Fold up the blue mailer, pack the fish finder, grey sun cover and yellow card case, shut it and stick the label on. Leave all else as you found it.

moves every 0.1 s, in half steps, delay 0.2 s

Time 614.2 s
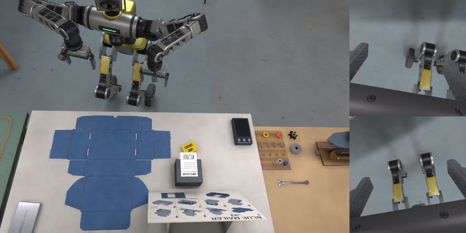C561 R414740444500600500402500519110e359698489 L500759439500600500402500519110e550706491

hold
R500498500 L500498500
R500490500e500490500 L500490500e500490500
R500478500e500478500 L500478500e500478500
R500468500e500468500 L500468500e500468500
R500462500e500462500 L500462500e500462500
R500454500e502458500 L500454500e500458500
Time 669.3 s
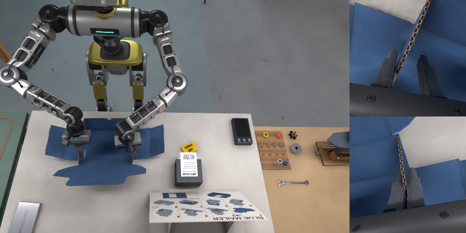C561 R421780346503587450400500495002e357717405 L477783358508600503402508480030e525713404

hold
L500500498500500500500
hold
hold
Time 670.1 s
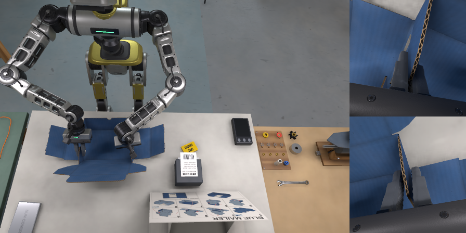C561 R421780346502586449400500495029e357717405 L477783358507600506402508480002e523713404

hold
R495488524 L500502500494500500500
R492470558502502500500 L500506502490500500500
R491472582508506496500 L500506504486500497500
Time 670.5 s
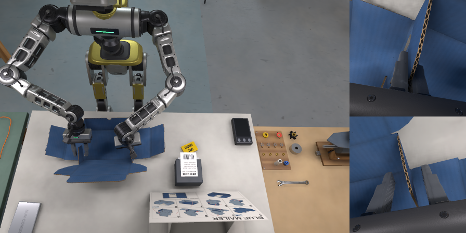C561 R421779347502586449400500495040e356717405 L477783358507600506402508480002e523713404

R490488592518512495500e471494515 L500508504484500499500e518494505
R490500596524514495500e479498513 L500508504486500499500
R492502596524514495460e483502513 L500508502486500499500
R495504568516512497500 L500508502486500499500
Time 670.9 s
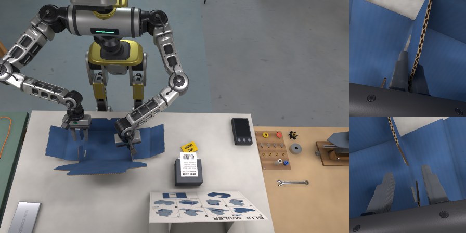C561 R419775365502590456400503501040e350716409 L477784359508600495403507479002e527713405

R499502528508506498500 L500508504486500499500
R502504502512498500500 L500510504486500499500
R502506490520494503500 L502510502486500499500
R505508486526492505500 L502510502488500500500
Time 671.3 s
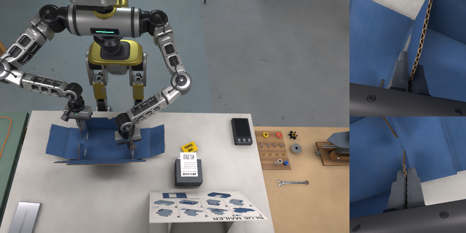C561 R418775376502594466400505507002e347716411 L477786360509598485403506478002e530713406

R505508484526490505500 L502512502488498500500
R505508484524490503500 L502512502486498499500
R505508486524492503500 L502514502484500499500
R502506492518494503500 L502516502484500499500
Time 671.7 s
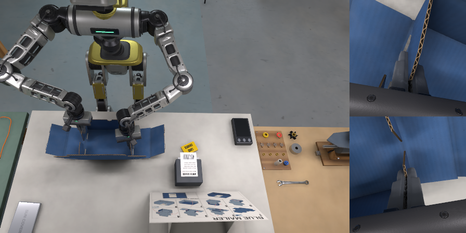C561 R419777373501599484400501501002e351715408 L477787360509596474403504478002e532714408

R502502496506498500528 L502516502486500499500
L502514500492500500500
R500500500500500500500 L502510500
hold
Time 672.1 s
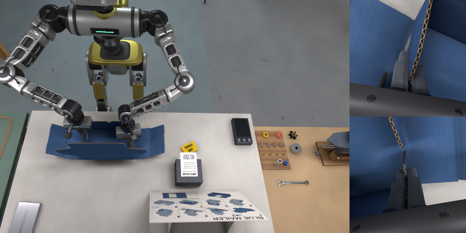C561 R420778372500600494400500498020e355715405 L477789361510592462402501478002e534716409

R500500498
R498466498
R494420498
R469418479490500494500e457458514
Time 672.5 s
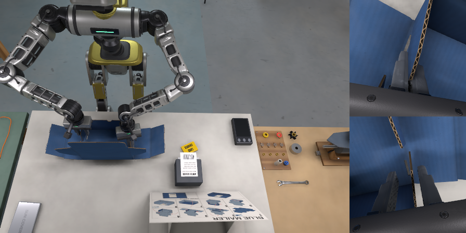C561 R419777372500600495400500498030e355715405 L477789361510592462402501478002e534716409

R436450453479500483500e428470541
R416478439473500477500e415488563
R411492434471500477490e421496571
R408502442475500473500
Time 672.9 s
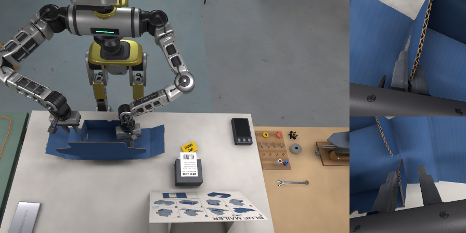C561 R410763365509598484400508498030e346708409 L477789361510592462402501478002e534716409

R404510458483500465500
R403520474492500460500
R406528486498500456480
R442552492502500456500
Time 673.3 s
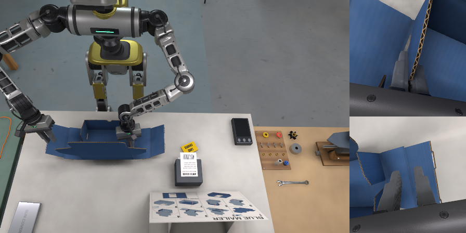C561 R389764355531590469405531495020e329708426 L477789361510592462402501478002e534716409

R490580496502500458500
R512568498501500470500
R508530500
hold
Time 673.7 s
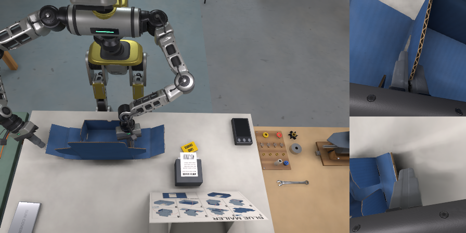C561 R380777353558576469420559496000e325713435 L477789361510592462402501478002e534716409

hold
hold
R500500500
R508500502
R528500505500502500500
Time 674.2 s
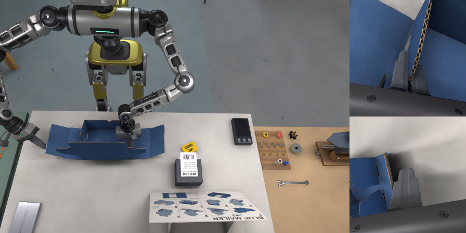C561 R380778353559574469421561496000e326715435 L477789361510592462402501478002e534716409

R546502510
R552500510e504496488
R552498510
R554498508
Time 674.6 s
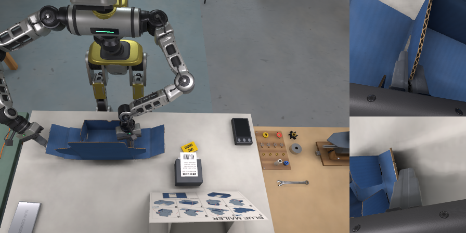C561 R386778355559574468421561496000e326715435 L477789361510592462402501478002e534716409

R558492506500500498510
R550482502500502500509
R544474502500500500526
R540472502
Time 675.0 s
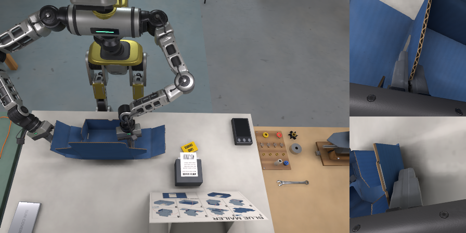C561 R397777356559574468421561497000e328715432 L477789361511592462403502477002e534716409

R538474502500500500524
R534476501500500498500
R532480499500500496516 L500510502500500500500
R536488499500500494500
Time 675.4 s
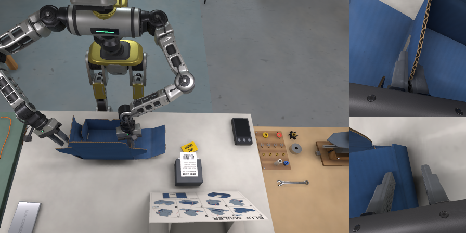C561 R406771357559574468421561497046e329714429 L477789361510592462403501477002e534716409

R542496502500500494508
R546506502500500496500
R548514502500498496500e521508477
R550518502
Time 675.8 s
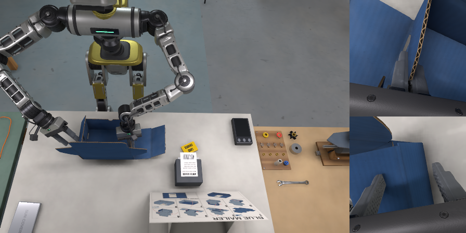C561 R414768357561572468423564497070e332715426 L477789361510592462403502477002e534716409

R546514502
R528510501
hold
hold
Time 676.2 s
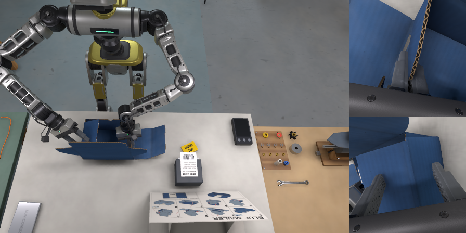C561 R424771357563571468425566496070e336718421 L477789361511592462403502477002e534716409

R508508502501500514500
R514512503501502528503
R512516502499502534500
R504520500499500534497
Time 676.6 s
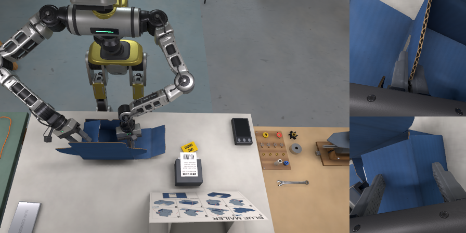C561 R426772357560573468422563497070e338718420 L477789361511592462403502477002e534716409

R502524500499500534500
R500528500499500534492
R496534500501500534500
R492542500501500534492
